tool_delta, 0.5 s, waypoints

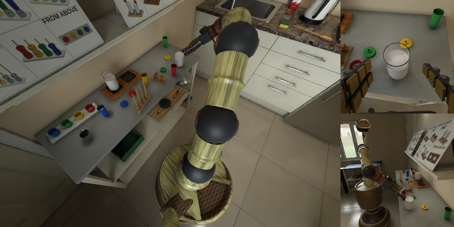R 119 528 830, -63 71 31, 44 0 90, 96. Base. Camera 685, 0 85 52, 100 0 0

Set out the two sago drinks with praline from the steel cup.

R492499579500501499500 B500500500
